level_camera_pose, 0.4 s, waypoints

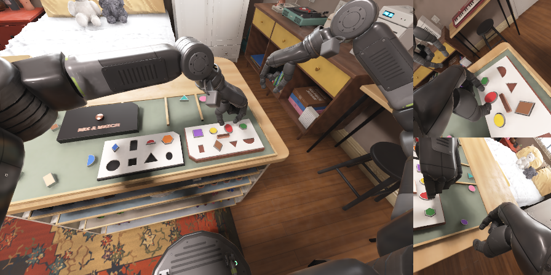R 216 296 433, 0 100 0, -84 1 54, 12, tips 15 27 124, 15 66 126, 7 43 74, -10 40 66, -22 39 59. L 81 351 330, 0 100 1, -97 0 -24, 16, tips 15 -25 124, 15 -69 125, 7 -44 67, -10 -41 58, -22 -41 52. Base. Camera 418, 3 80 60, 100 -3 0
R554574358500600500416501554012t500500500i500500500m500500500r500500500l500500500 L520588332500600501403500476016t500500500i500500500m500500500r500500500l500500500 B500500500

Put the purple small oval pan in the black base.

R540589361500600500410500543012 L502572329499600501408500460018t500501500i500499500m499500506r500501505l501501505
